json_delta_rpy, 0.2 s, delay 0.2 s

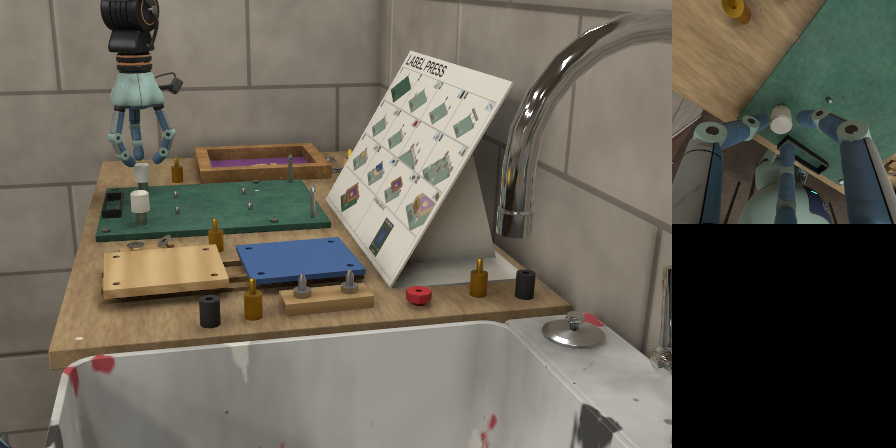R 198 391 81, 0 0 -100, 38 -93 0, 39, tips 0 -28 147, 25 10 146, -21 17 146. Base. Camera 543 -974 391, 0 95 -30, 100 0 1

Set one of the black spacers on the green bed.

{"arm": {"position": {"x": 17.6, "y": -47.2, "z": 0.2}, "rotation": {"roll": 0.1, "pitch": -0.1, "yaw": -0.9}}}
